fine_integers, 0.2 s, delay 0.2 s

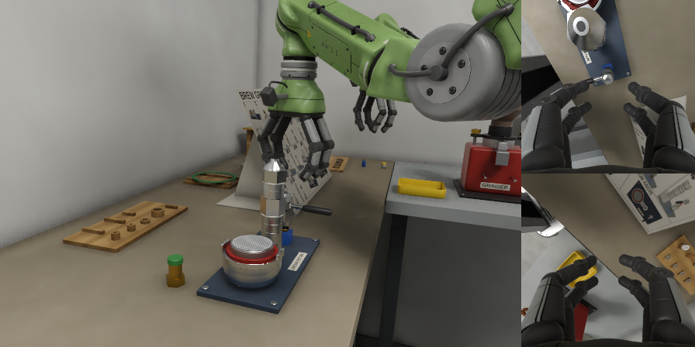R 404 -424 170, 0 0 -100, 90 -43 0, 31, tips 18 -23 146, 18 24 147, -18 24 147, -18 -24 147. L 346 90 141, 1 0 -100, 100 -7 1, 55, tips 18 36 147, 18 -35 147, -18 -34 147, -18 33 147. Base. Camera -9 682 287, 57 -79 -22, -81 -59 3
40368,-42431,16989,-26588,-16733,-19,3122,1828,-2344,14647,1842,2378,14680,-1842,2362,14666,-1842,-2378,14678,34587,9012,14083,22898,21416,20,5549,1843,3623,14688,1842,-3527,14674,-1842,-3361,14729,-1842,3308,14716,0,0,0

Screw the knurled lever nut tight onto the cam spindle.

40371,-42428,16994,-26588,-16727,-40,3131,1823,-2357,14648,1842,2370,14697,-1842,2332,14658,-1842,-2371,14683,34681,8983,17930,22913,21460,-22,6963,1827,4249,14687,1842,-4296,14668,-1842,-4518,14672,-1842,4487,14677,-12,-25,-1
